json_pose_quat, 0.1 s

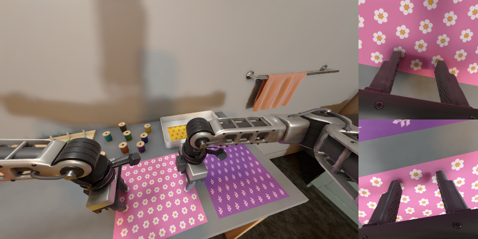R 331 -65 17, -2 12 -99, -99 -14 0, 49. L 300 140 18, 1 -11 -99, -99 -15 0, 49. Base. Camera 126 -12 429, 79 -11 -60, -14 -99 0
{"right": {"position": [0.331, -0.065, 0.017], "rotation": [0.041, -0.755, 0.653, 0.047], "gripper": 0.049}, "left": {"position": [0.300, 0.140, 0.018], "rotation": [0.039, 0.756, -0.652, 0.042], "gripper": 0.049}, "base": [0.000, 0.000, 0.000]}

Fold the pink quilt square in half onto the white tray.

{"right": {"position": [0.331, -0.065, 0.015]}, "left": {"position": [0.300, 0.140, 0.016]}}
